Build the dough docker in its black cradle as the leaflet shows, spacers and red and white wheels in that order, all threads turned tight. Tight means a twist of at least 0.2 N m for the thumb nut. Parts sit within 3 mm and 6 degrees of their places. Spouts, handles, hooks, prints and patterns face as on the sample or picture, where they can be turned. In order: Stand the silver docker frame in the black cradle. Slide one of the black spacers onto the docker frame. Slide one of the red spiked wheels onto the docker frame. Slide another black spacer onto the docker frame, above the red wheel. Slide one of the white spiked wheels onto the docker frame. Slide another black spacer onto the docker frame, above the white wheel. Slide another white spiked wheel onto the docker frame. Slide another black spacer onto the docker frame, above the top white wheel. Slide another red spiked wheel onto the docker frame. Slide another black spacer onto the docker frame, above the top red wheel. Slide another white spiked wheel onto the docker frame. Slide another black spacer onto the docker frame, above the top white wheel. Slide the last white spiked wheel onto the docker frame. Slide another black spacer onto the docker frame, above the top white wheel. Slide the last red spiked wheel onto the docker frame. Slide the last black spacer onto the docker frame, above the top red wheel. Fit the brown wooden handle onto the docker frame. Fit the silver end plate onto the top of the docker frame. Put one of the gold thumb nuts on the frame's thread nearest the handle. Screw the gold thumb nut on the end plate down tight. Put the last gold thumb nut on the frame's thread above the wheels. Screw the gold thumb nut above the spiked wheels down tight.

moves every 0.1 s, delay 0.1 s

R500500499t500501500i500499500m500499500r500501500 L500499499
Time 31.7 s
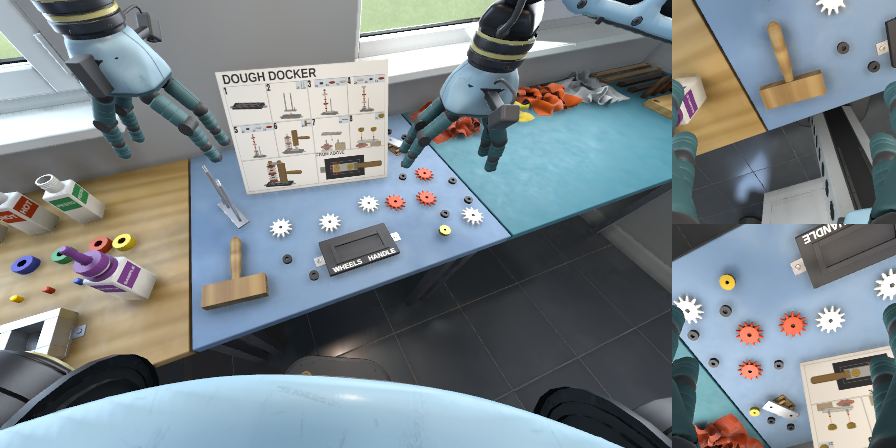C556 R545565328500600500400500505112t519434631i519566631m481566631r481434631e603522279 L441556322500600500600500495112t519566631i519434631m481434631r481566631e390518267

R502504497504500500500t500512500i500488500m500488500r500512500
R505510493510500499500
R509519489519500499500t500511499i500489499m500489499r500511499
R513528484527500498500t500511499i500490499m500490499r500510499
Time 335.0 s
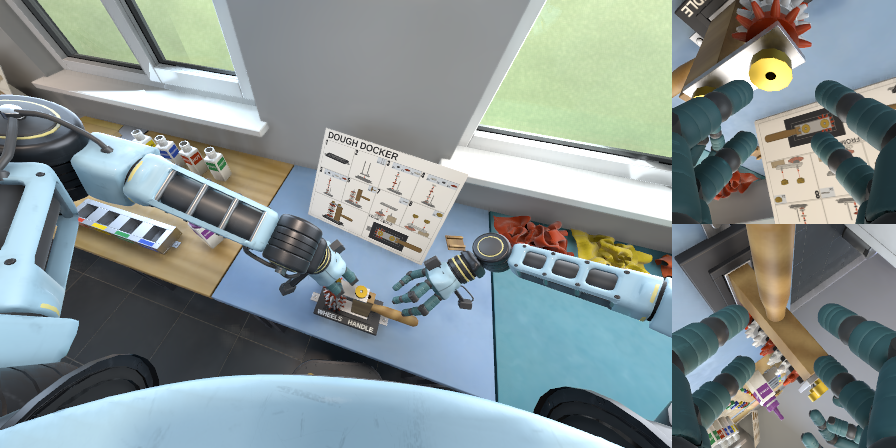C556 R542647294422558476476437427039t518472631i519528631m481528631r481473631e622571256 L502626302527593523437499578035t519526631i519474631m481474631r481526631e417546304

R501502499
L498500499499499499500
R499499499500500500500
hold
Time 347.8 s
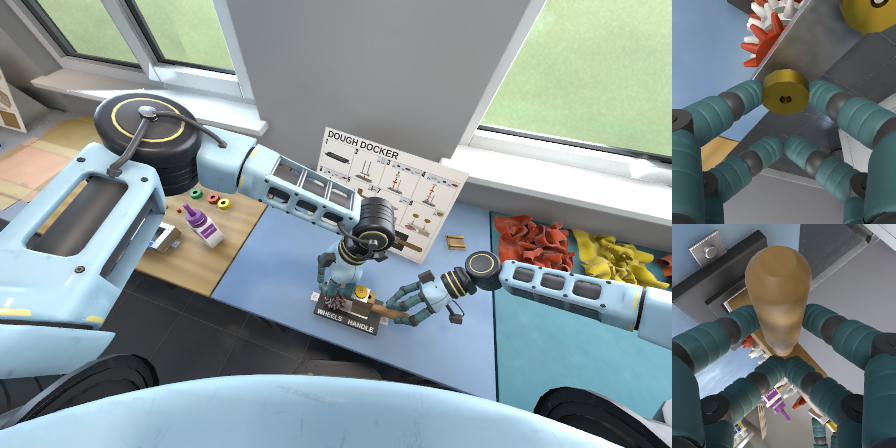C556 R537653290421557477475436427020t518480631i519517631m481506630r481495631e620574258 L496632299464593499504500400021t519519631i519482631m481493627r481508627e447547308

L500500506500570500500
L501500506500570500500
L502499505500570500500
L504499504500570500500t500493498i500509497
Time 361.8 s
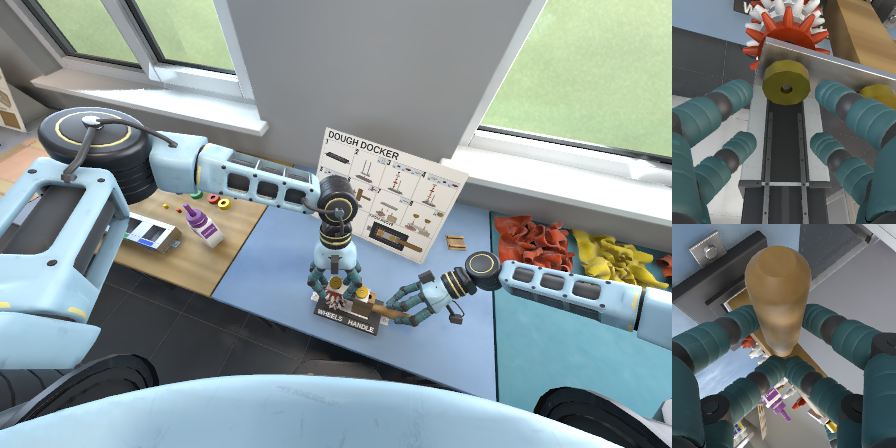C556 R537654289421557477475436427020t518480631i519516631m481506630r481495631e621574257 L500631295507594466598500519035t519526631i519474631m481474631r481525631e426551306

Ri499486495 L505499502500429499500
Ri499486495 L504499504500429499500
Ri499486495 L503499504499429499500
Ri499486495 L503499505499430499500
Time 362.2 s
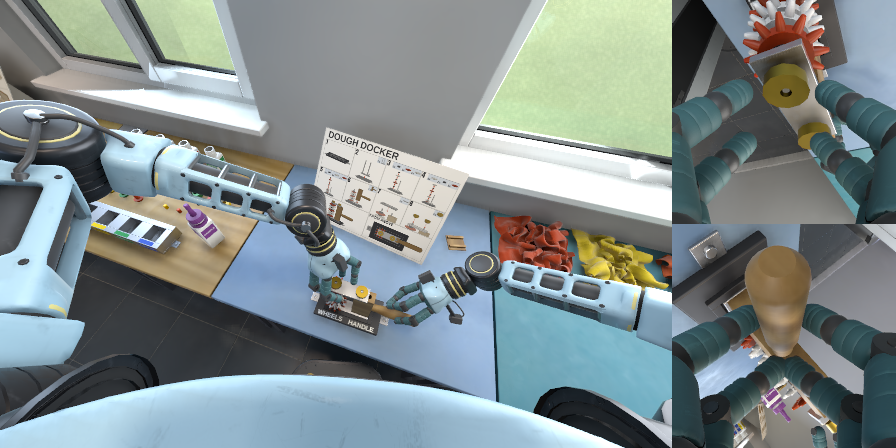C556 R537653289421557477475436427020t518480631i519516631m481506630r481495631e621574257 L503631298531594484549499587035t519526631i519474631m481474631r481525631e417546303

Ri499486495 L502500505499430499500
Ri499486495 L500502505500429499500t500495500i500505500m500505500r500495500
Ri499486495 L498504506500429499500e506516504
Ri499486495 L498504506501432499500t500495500i500505500r500495500e511528506
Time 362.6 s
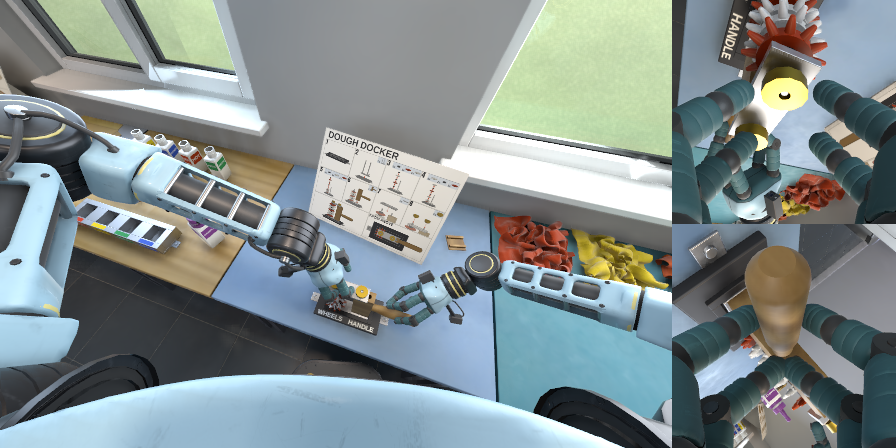C556 R537653290421557477475436427020t518480631i519516631m481506630r481495631e621574258 L503632300533594512467500594028t519522631i519477631m481477631r481522631e416548303

Ri499486495 L499502504501452499500t500495500i500505500m500505500r500495500
Ri499486495 L499501502501475499500i500505500m500505500r500496500
Ri499486495 Lt500498499i500503499m500502499r500498499
Ri499486495 Lt500495498i500508497m500505498r500494498
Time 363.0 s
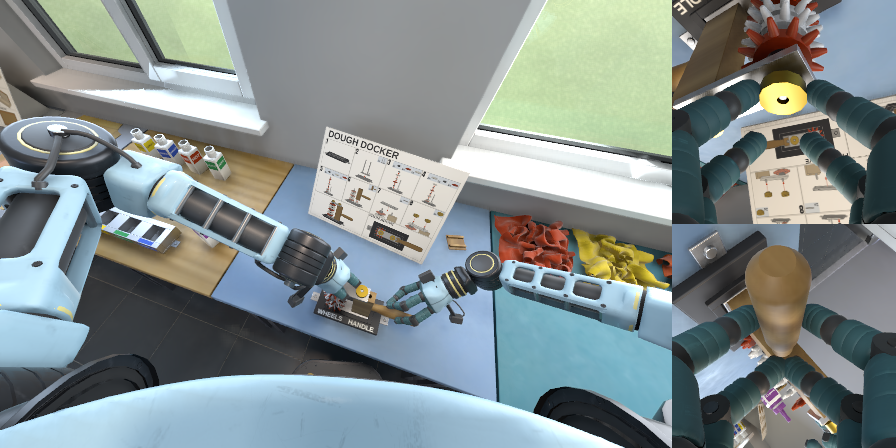C556 R537653290421557477475436427020t518480631i519516631m481506630r481495631e621574257 L502631302526593525431499573024t519520632i519479632m481482631r481518631e419553304

Ri499486495 Lt500492496i500513495m500509496r500490496
Ri499486495 L500500499500504500500t500491497i500514495m500510497r500490496
Ri499486495 L501500497500524500500t500491497r500492497
Ri499486494 L502500495500546500500r500496499e490481496
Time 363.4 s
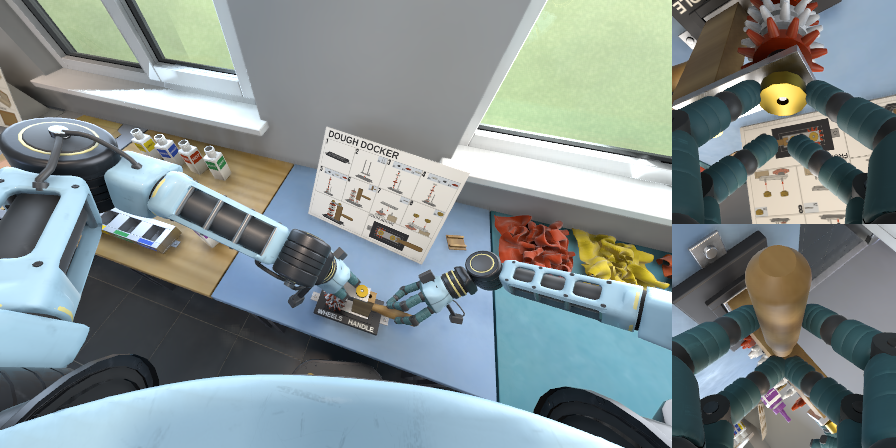C556 R537653290421557477475436427020t518480631i519516631m481506630r481495631e621574257 L502632302528593523438499578022t519519630i519480631m481491627r481508627e418552304

Ri499486494 L501500493500562500500e493475496
Ri499486495 L501499493500568500500e499476498
Ri499486495 L500499493500570500500e503488500
Ri499486495 L499499493500571499500
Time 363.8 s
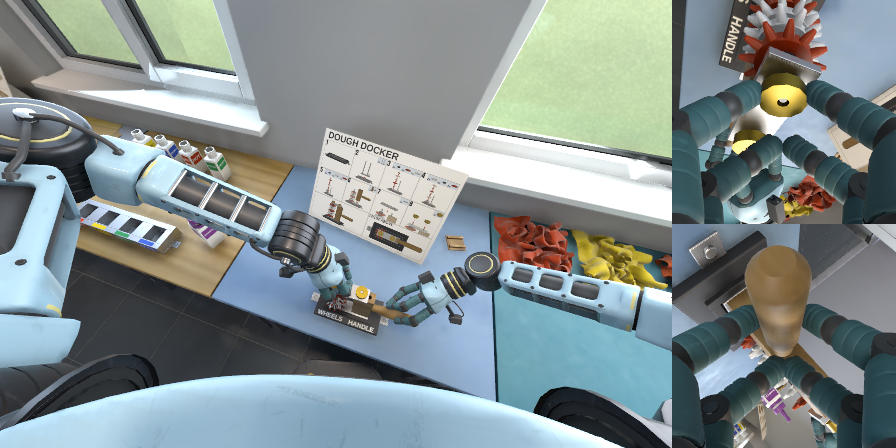C556 R537653290421557477475436427020t518480631i519516631m481506630r481495631e621574258 L503633299534594497511500599022t519519630i519481631m481492627r481507627e416545303

Ri499486495 L497499493499571499500
Ri499486495 L495499492499572499500
Ri499486495 L494499493499572500500
Ri499486494 L493499494500572500500
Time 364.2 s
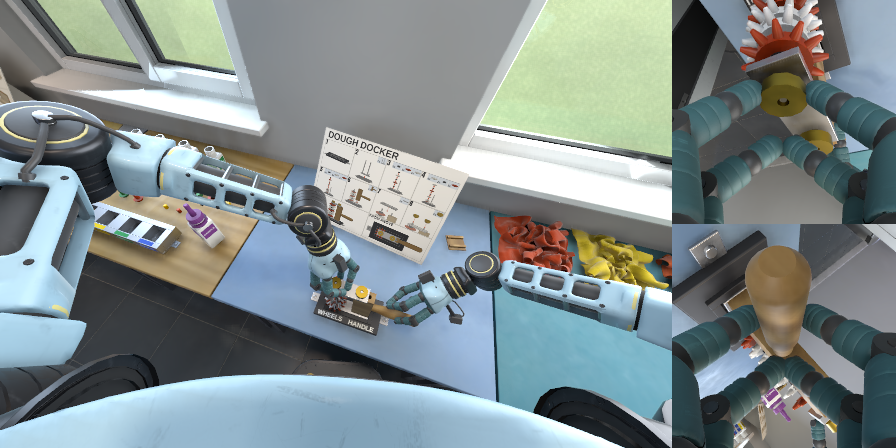C556 R537653289421557477475436427020t518480631i519517631m481506630r481495631e621574257 L502632297520594471582500557022t519519630i519481631m481492627r481507627e421549305

Ri499486494 L493499496500571500500
Ri499486494 L492500498500571500500
Ri498486495 L492500499499571500500e536499505
Ri498486495 L492499501500571500500
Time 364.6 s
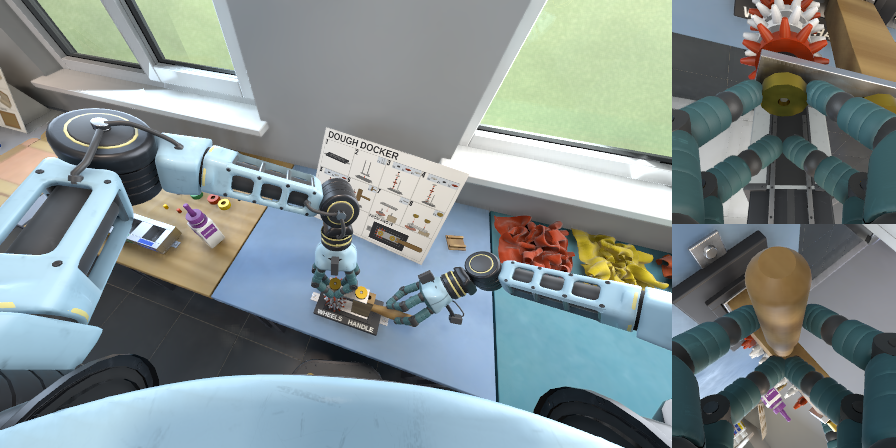C556 R537653289421557477475436427020t518480631i519517631m481506630r481495631e620574257 L499632296491593466597500474022t519519631i519481630m481492627r481507627e433552308

Ri498486495 L492499503500570500500
Ri498485494 L493500504500570500500
Ri498485494 L494500505500570501500
Ri498485494 L495500506501571501500
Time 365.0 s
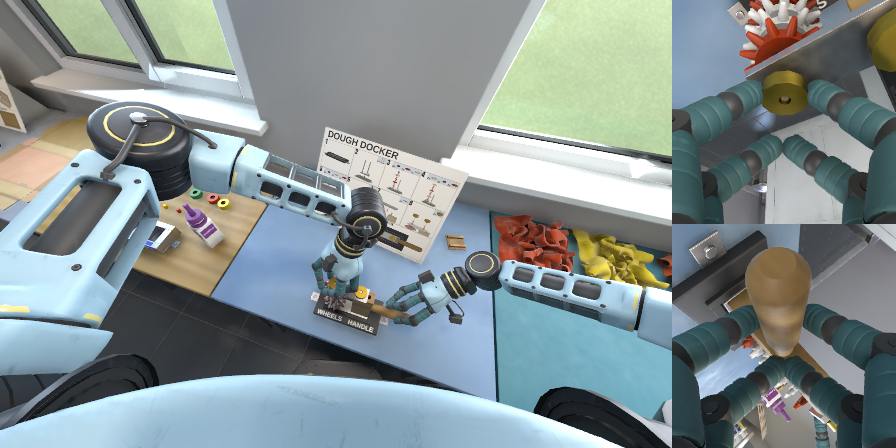C556 R537653289421557477475436427020t518480631i519517631m481506630r481495631e620574257 L496632298468593484544500410022t519520631i519481630m481492627r481507627e443550308

Ri498485494 L496499507501571500500e516486498
Ri498485494 L498499507500571500500e510483498
Ri498485494 L499500507500571500500
Ri498485494 L501500506500571500500
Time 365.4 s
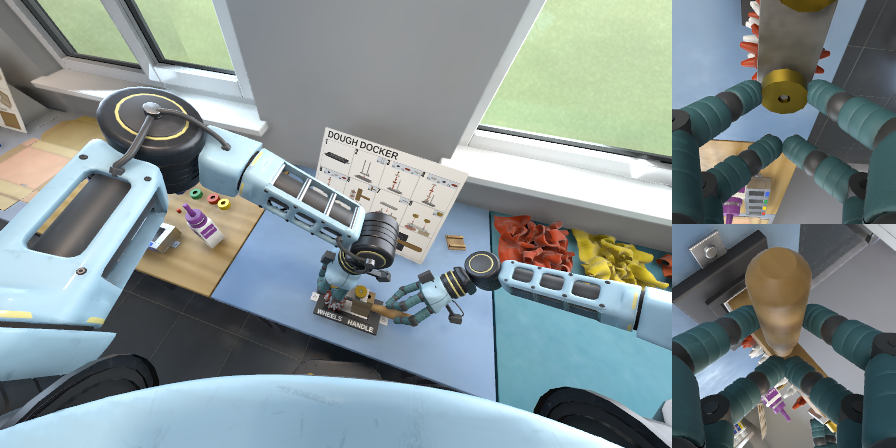C556 R537653290421557477475436427020t518480631i519517631m481506630r481495631e620574258 L496632301467593514460500408022t519519631i519481631m481492627r481507627e448545308

Ri498485494 L502499505501571500500
Ri498486495 L504499504501570500500t499493498i500510497
Ri498486495 L504500503500570500500t500498500i500504499
Ri498486495 L504499501500563500500t500502500i500500499m500499500r500501500
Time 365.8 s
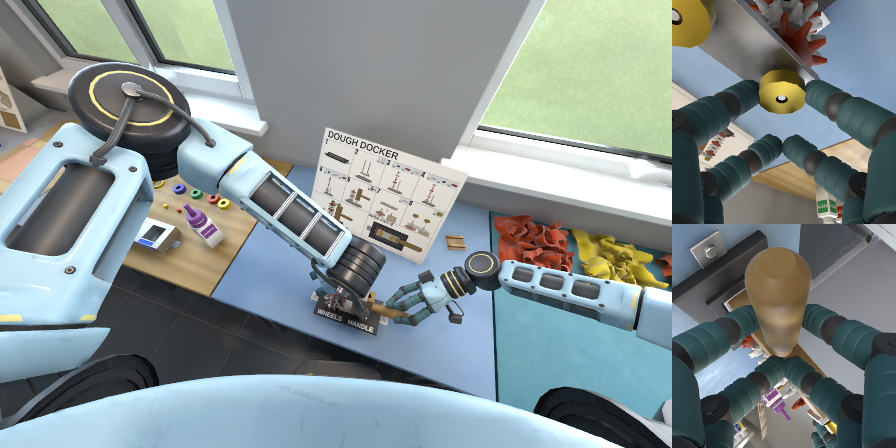C556 R537653290421557477475436427020t518480631i519516631m481506630r481495631e620574258 L498632303489593534405500470023t519519630i519479631m481492627r481507627e445539307

Ri498486495 L501499499500525500500t500504500i500498499m500497500r500503500
Ri498486495 L497499498500480499500t500506500i500496500m500494501r500506501
Ri498486495 L495500497500448499500i500495500m500488502r500513502
Ri498486495 L494499496500435499500i500495500m500487503r500514503
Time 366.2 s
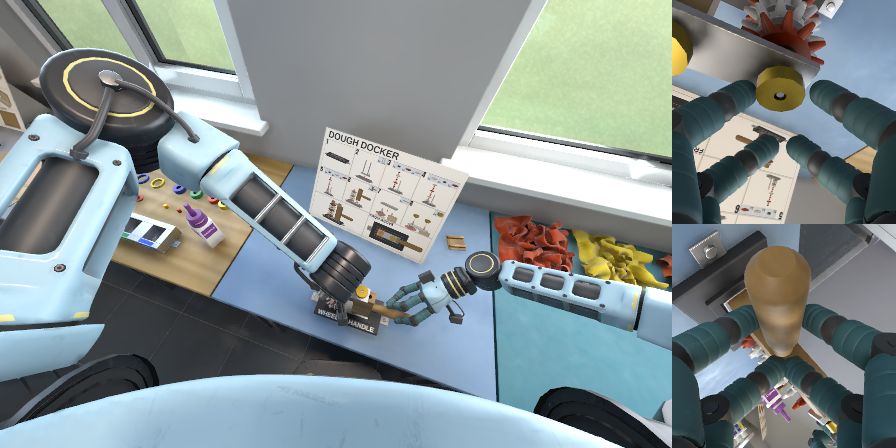C556 R537653290421557477475436427020t518480631i519516631m481506630r481495631e621574258 L498632303489593534405500469032t519524631i519476631m481486628r481513628e445539307

Ri498486495 L494499494500432500500i500498501m500489503r500512503
Ri498486495 L494498493500432500500t500501500
Ri498486494 L495496492500432500500i500501500m500496501r500504501
Ri498486495 L497495492500432500500r500503501e499510501
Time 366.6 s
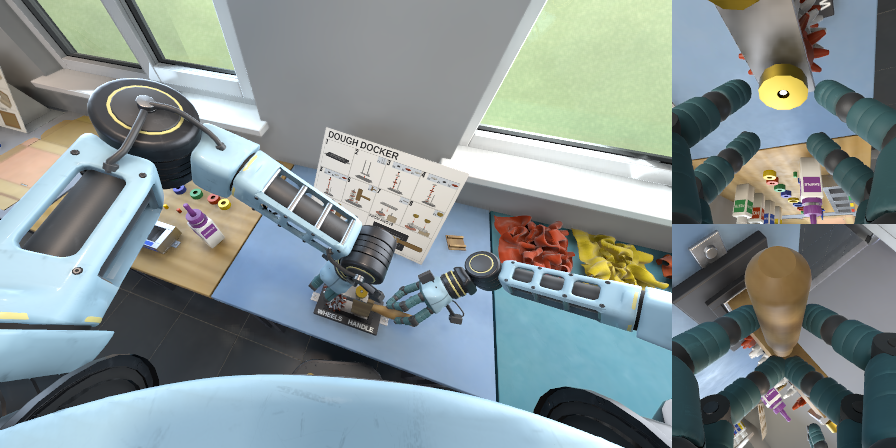C556 R537653290421557477475436427020t518480631i519516631m481506630r481495631e620574258 L496632301467593515459500409036t519525631i519473631m481476631r481524631e447546308

Ri498486495 L498496492500432500500e494508501
Ri498486495 L499497492500432500500e489510501
Ri498486495 L501498493501432500500
Ri498486495 L502499494501432500500
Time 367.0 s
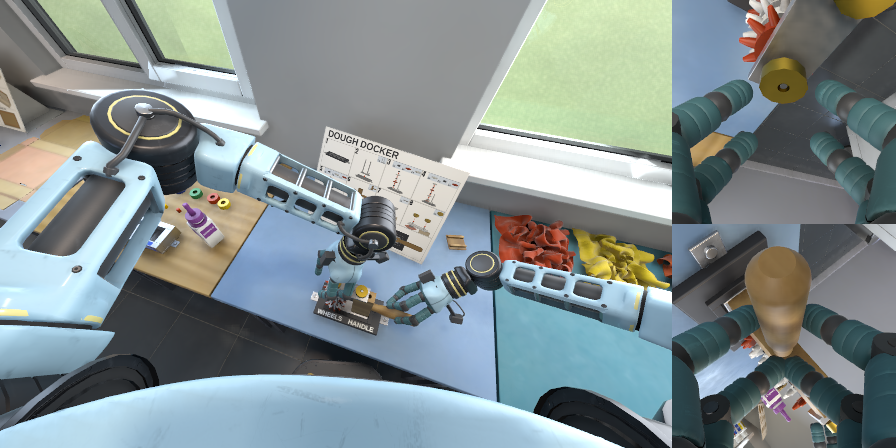C556 R537652289421557477475436427020t518480631i519517631m481506630r481495631e621573257 L496629298467593486540500408035t519526631i519474631m481475631r481526631e444547308

Ri498486495 L503499494500432500500
Ri498486494 L504500495500432499500
Ri498486494 L505500496500432500500
Ri498486495 L506500497500432500500
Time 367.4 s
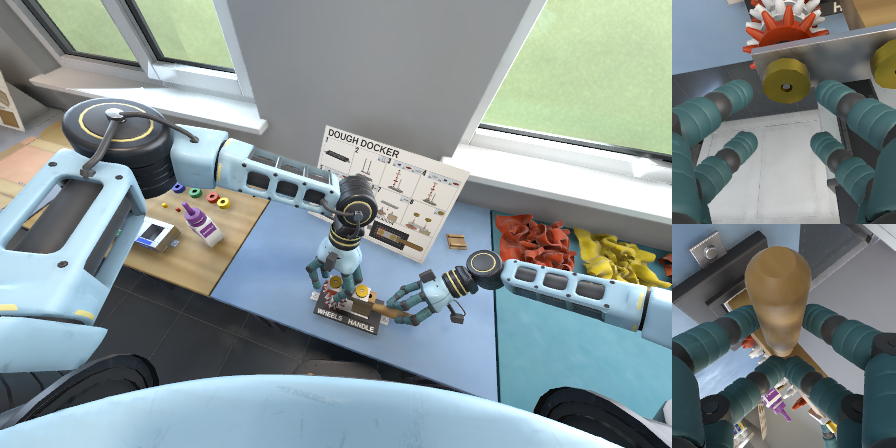C556 R537651289421557477475436427020t518480631i519516631m481506630r481495631e621573257 L498629296488594467595500467035t519526631i519474631m481475631r481526631e434550308

Ri498486495 L506501499500432500500e467497495
Ri498486495 L506502500500432500500t500496500i500505500m500505500r500494500e468495493
Ri498486495 L505504501500432499500e471493492
Ri498486495 L504505502500436499500t500496500m500505500r500494500e474492492
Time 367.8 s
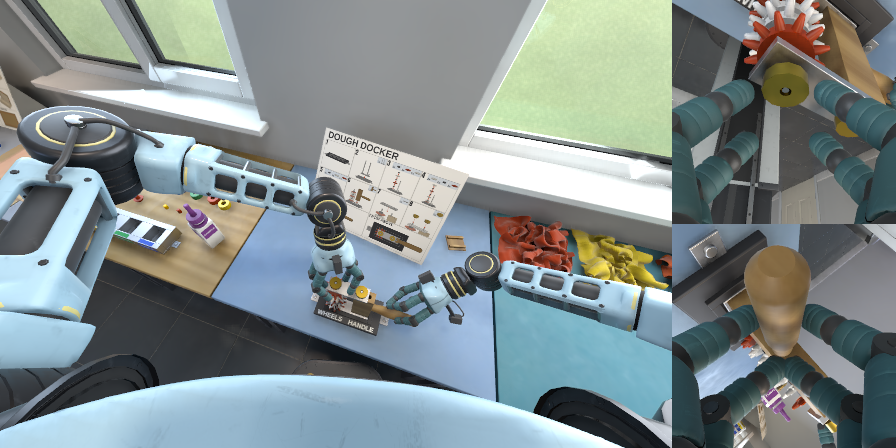C556 R537653289421557477475436427020t518480631i519516631m481506630r481495631e621574257 L501632296516594469588500548029t519523631i519477631m481478631r481522631e422550305

Ri498486495 L503502502500455499500t500496500i500504500m500505500r500495500
Ri498486495 L502500500499477499500t500496500i500504500m500504500
Ri498486495 Lt499500500i500501500m500501500r500498499
Ri498486495 Lt500497499i500505498m500505498r500494498
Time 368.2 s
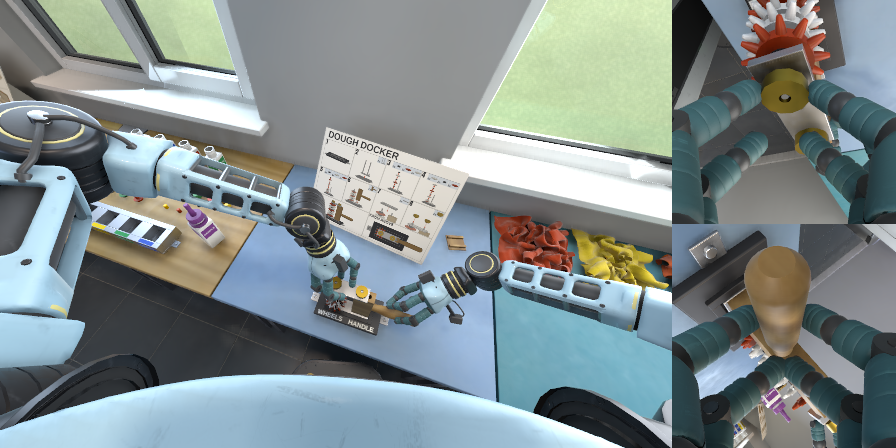C556 R537653290421557477475436427020t518480631i519516631m481506630r481495631e621574258 L503632297528593478563500578024t519520631i519480631m481482631r481518631e418548304

Ri498486495 Lt500494498i500510496m500509496r500490496
Ri498486495 Lt500492498i500512496m500511496r500488496
Ri498486495 Lt500493498r500492497
Ri498486495 Lt500491497i500512496m500506498r500494498
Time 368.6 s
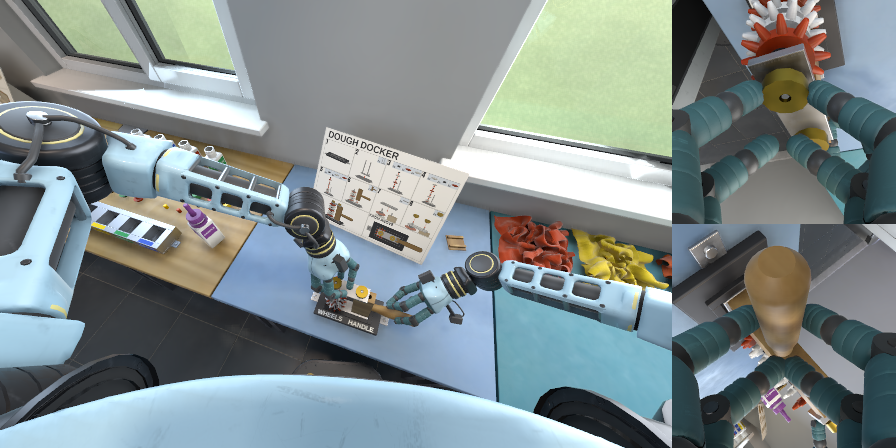C556 R537653289421557477475436427020t518480631i519516631m481506630r481495631e621574257 L503632297528593477563500578022t519519631i519482630m481492627r481507627e418548304

Ri498486495
Ri498486495
Ri498486495
Ri498486495
Ri498486495
Ri498486495
Ri498486495 L499499498501510501500
Ri498486495 L497500496503529502500
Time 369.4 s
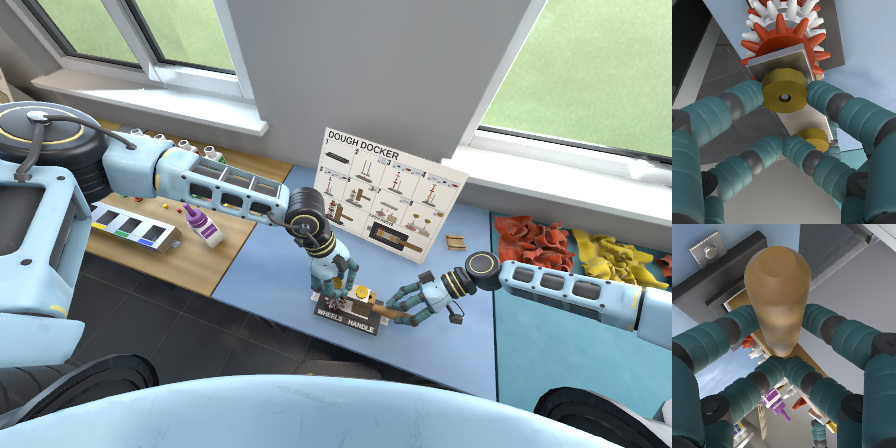C556 R537653289421557477475436427020t518480631i519516631m481506630r481495631e621574257 L503632297527593477565500576021t519519630i519482630m481492627r481506627e419548304

Ri498486495 L496500495504545503500
Ri498486495 L495500495504554503500
Ri498486495 L494500496504556502500
Ri498486495 L493500497505557501500
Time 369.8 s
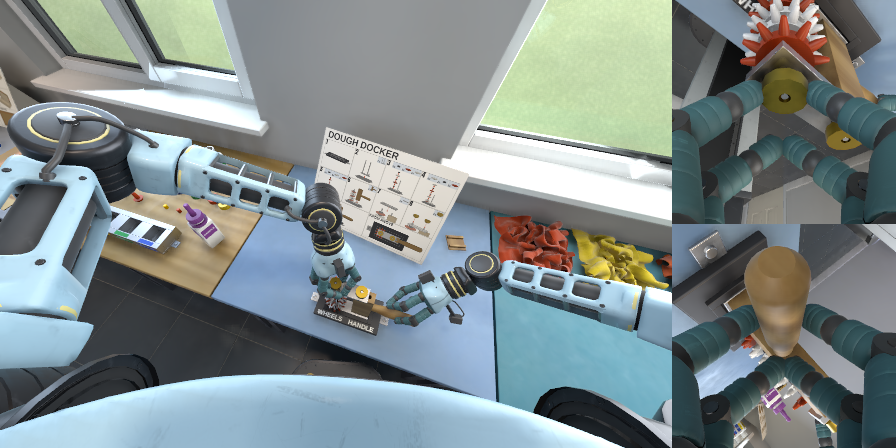C556 R537653289421557477475436427020t518480631i519516631m481506630r481495631e621574257 L501632295508595471596500527021t519519630i519482630m481492627r481506627e426550306

Ri498486495 L493500498505557500500e524497504
Ri498486494 L492501499505558499500e522494503
Ri498486494 L492501501505557499500
Ri498486495 L492501502505557498500
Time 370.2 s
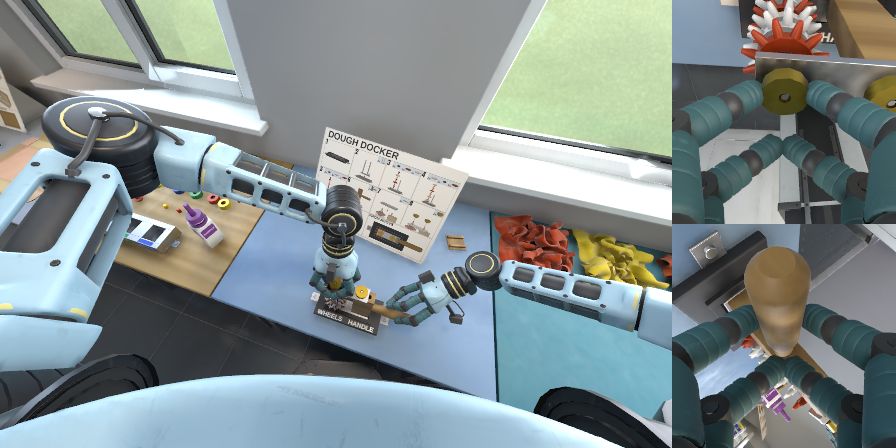C556 R537653289421557477475436427020t518480631i519516631m481506630r481495631e621574257 L498633296490597478591500459021t519519630i519482630m481492627r481506627e434548308

Ri498486495 L494500502504547498500
Ri498486495 L495500500502529498500
Ri498486495 L497500500501512499500
Ri498486495 L498500499
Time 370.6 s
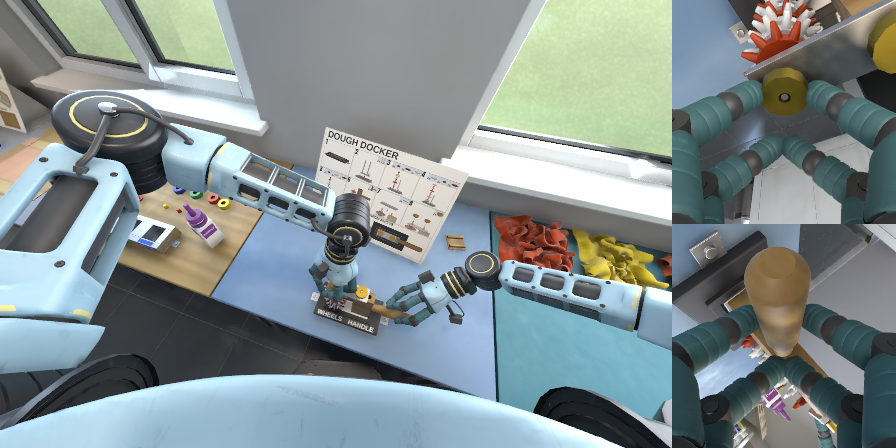C556 R537653289421557477475436427020t518480631i519516631m481506630r481495631e621574257 L496633296484598486566500425021t519519630i519482630m481493627r481506627e436547308

Ri498486495
Ri498486495
Ri498486495 L498500500500511500500
Ri498486495 L497500503500531500500
Ri498486495 L496500505500549500500
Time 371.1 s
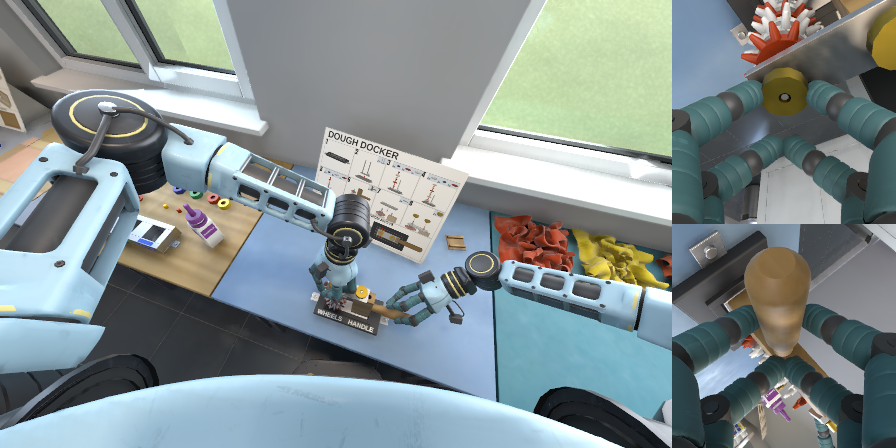C556 R537653289421557477475436427020t518480631i519516631m481506630r481495631e621574257 L496633297483598488560500420021t519519630i519482630m481492627r481506627e436547308

Ri498486495 L496500506500558500500
Ri498486495 L497500507500561500500
Ri498486495 L499499507500562501500e508490499
Ri498486495 L500499506500551501500
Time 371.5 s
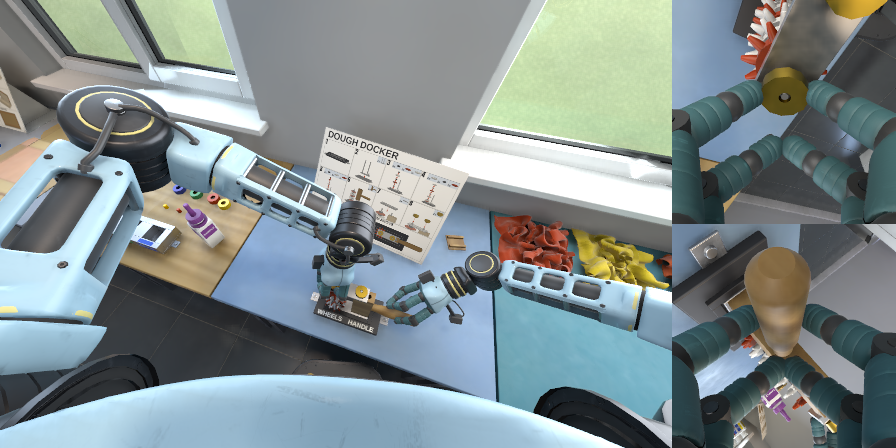C556 R537653290421557477475436427020t518480631i519516631m481506630r481495631e620574258 L495633300480598501495500400021t519519630i519482630m481492627r481506627e439545308

Ri498486495 L499499503500531500500
Ri498486495
Ri498486495
Ri498486495
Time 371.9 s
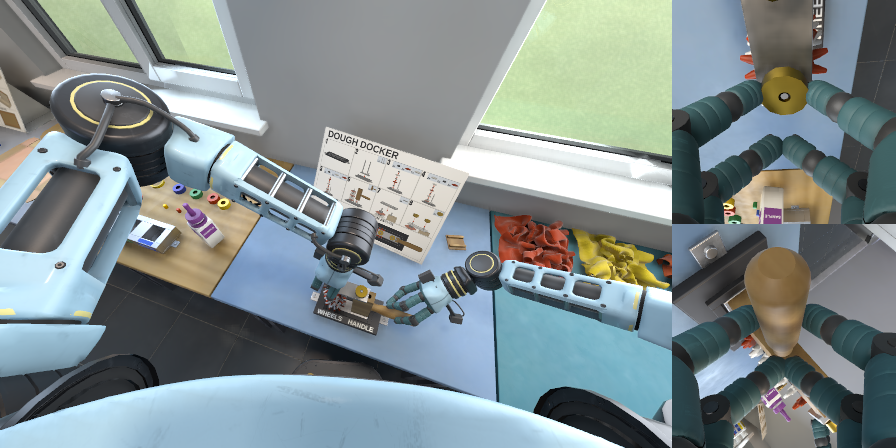C556 R537653290421557477475436427020t518480631i519516631m481506630r481495631e620574257 L496632301481598508459500409021t519519630i519481630m481493627r481506627e439543308

Ri498486495
Rt501511497i498481492m500483492r500517491
Rt501512496i498480491m500482491r500518490
Ri498480491
Rt500512496i498480491
Ri498480491
Ri498480491
Ri498480491
Ri498480491
Ri498480491 Lt500484494i499524489m500513493r500487493
Ri498480491 Lt500474487i499538477m500527482r500474481
Ri498480491 Lt499469483i500545469m500532475r500468474
Ri498480491 Li500545468
Ri498480491 L499499500501504500500i500545467m500532474
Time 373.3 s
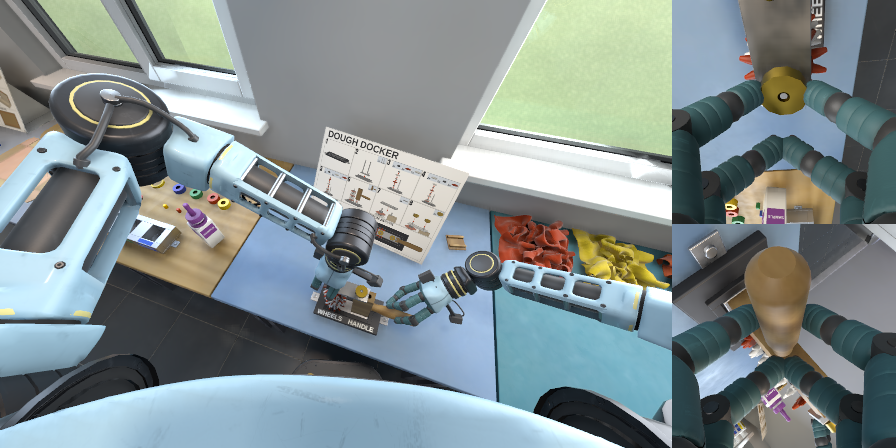C556 R537653290421557477475436427019t519480631i519516631m481506630r481495631e620574257 L496633301481598508459500409019t519517630i519482630m481495626r481504626e439543308

Ri499480491 L500499501500514500500r500469474
Ri499480491 L500499502500522500500
Ri499480491 L500499502500526500500
Ri499480491 L500499502500522500500
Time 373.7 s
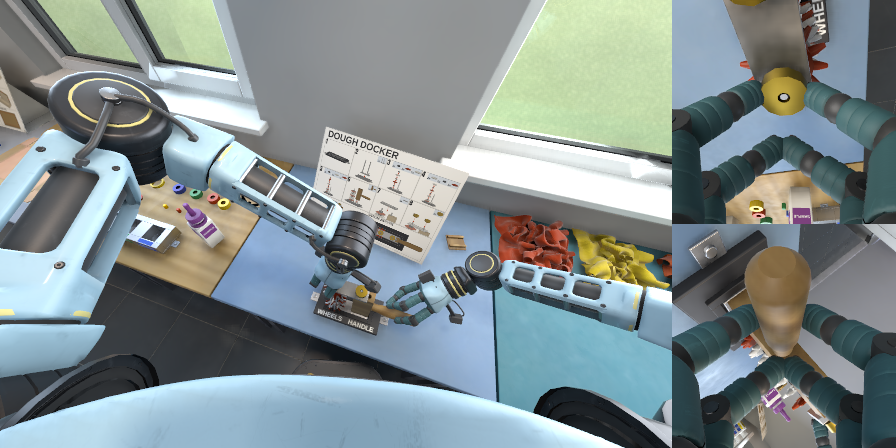C556 R537653290421557477475436427019t519480631i519516631m481506630r481495631e621574257 L496633302483598513440500420019t518517630i519482630m481495626r481504626e439542307

Ri499480491 L500499501500514500500
Ri499480491
hold
hold
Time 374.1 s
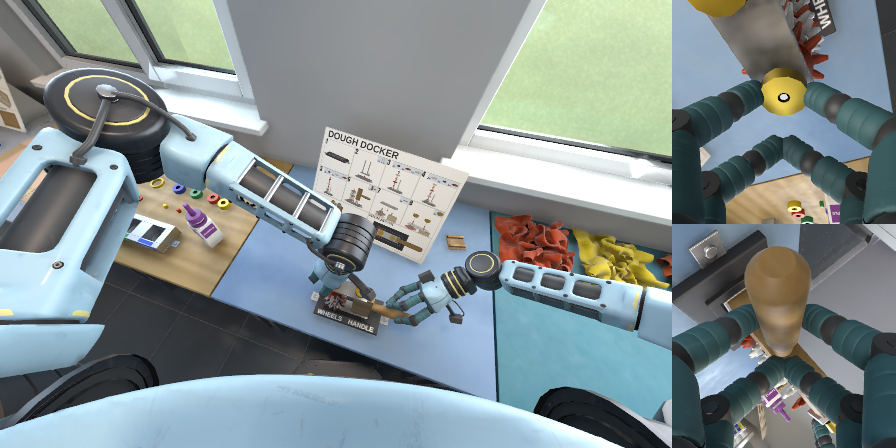C556 R537653290421557477475436427019t519480631i519516631m481506630r481495631e621574257 L497633302485598515430500428019t518517630i519482630m481495626r481504626e439542307

Lt500476488i499537478m500525482r500475482
Lt500491497i500514495m500509495r500491495
Lt500501500i500499500m500499500r500501500
Lt500503500i500497500m500497500r500503500
Lt500505500i500496500m500496500r500504500
Lt500508500i500493500m500487502r500514502
L499500499t500507501m500486503r500515503
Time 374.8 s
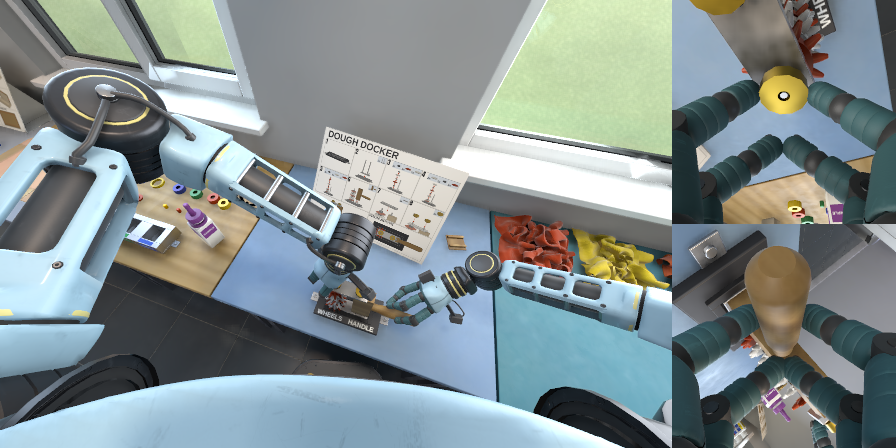C556 R537653290421557477475436427019t519480631i519516631m481506630r481495631e621574257 L497632302485598515430500428028t518522630i519478631m481491627r481508627e439542307

Lt500502501i500497500m500487503r500514503
Lm500492502r500509502
hold
Lm500497501r500503501
